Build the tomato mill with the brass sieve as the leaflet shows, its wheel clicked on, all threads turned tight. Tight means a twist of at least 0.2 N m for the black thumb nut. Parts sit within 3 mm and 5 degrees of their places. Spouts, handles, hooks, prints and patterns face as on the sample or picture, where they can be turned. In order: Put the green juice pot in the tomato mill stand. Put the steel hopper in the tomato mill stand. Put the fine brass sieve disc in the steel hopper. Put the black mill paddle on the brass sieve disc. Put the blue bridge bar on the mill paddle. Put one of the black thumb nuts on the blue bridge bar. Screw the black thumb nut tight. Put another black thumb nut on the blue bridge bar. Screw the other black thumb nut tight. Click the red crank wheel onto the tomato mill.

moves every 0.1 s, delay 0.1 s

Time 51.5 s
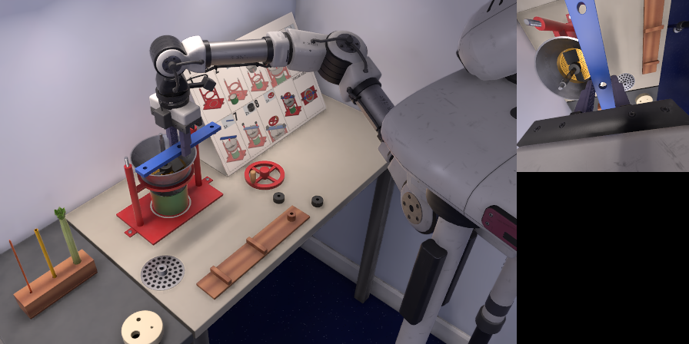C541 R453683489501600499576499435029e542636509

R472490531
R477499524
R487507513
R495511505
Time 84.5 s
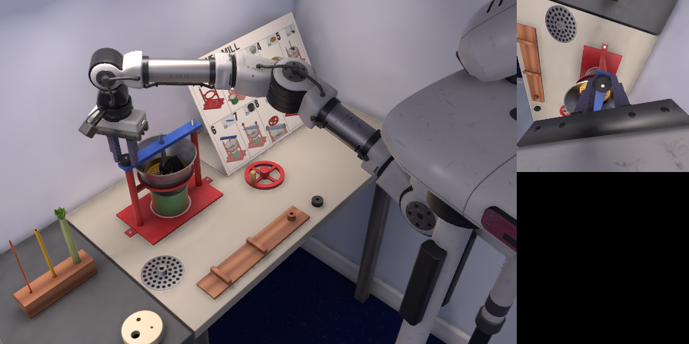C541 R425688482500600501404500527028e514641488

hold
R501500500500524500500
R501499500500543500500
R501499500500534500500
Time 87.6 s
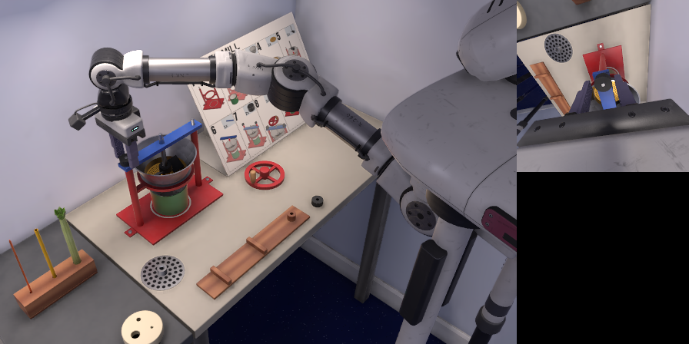C541 R425686483500600501425500566041e515639487

R522483504500480500500
R535491507499471500500e534485528
R544501509499464500500e543489535
R548508509500461499500e545496535
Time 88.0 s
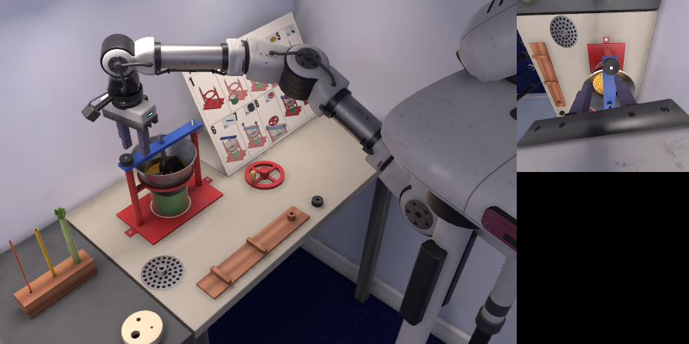C541 R433681484500600501411500545041e523634494

R547511509500461499500
R545512508500461499500
R544512508500460499500
R543513508500460499500
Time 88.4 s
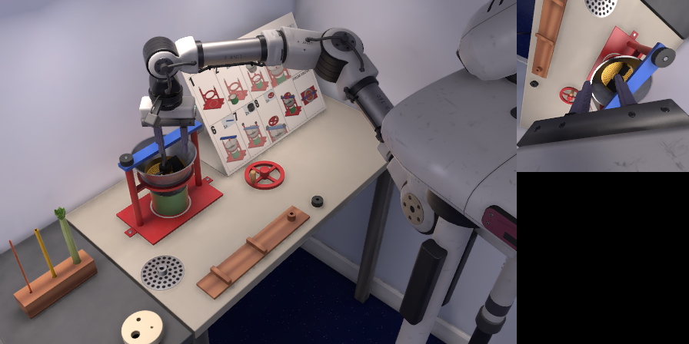C541 R453685488500600501401500489041e541634507

R541514508499461499500
R540514508499461500500
R540513508500461500500
R540513507500461499500
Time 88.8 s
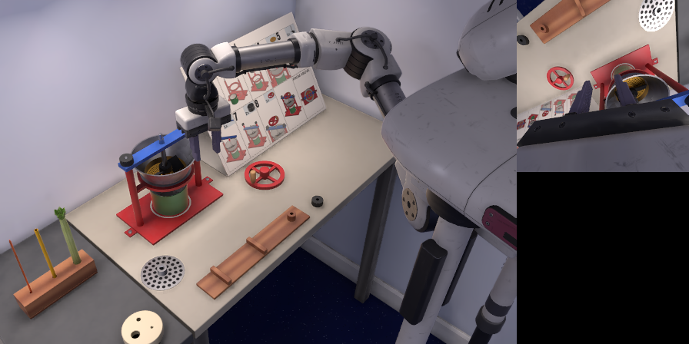C541 R473691492500600501427500431041e562640517

R540514507500460499500
R539515508500460499500
R539515508500461499500
R539515507500461499500e538524507
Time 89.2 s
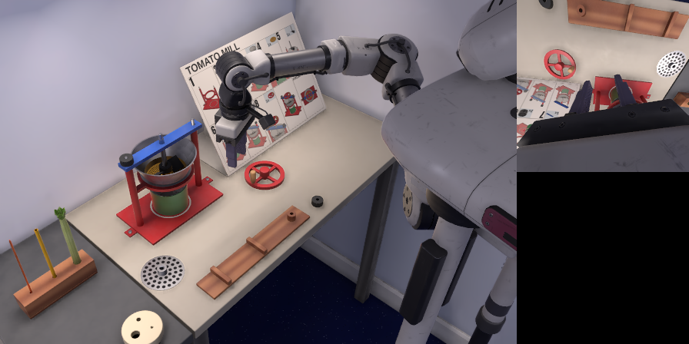C541 R488697494500600501470501405041e574645521

R540515507500461499500
R540516508499460499500
R540517508500460499500
R540518507500461500500
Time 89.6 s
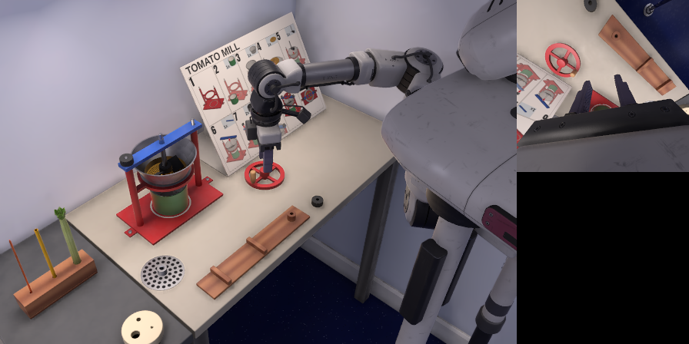C541 R506704498500600500534500406041e595657522

R540519508500461500500
R540521508500460499500
R540524508500460499500
R537529507500462499500
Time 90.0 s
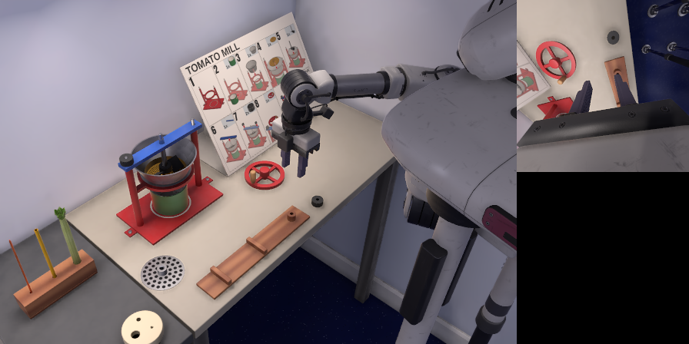C541 R523712501500600501580501440041e614667518

R533532506500464499500
R523531504500469499500
R513527502500476499500
R506521501500484500500
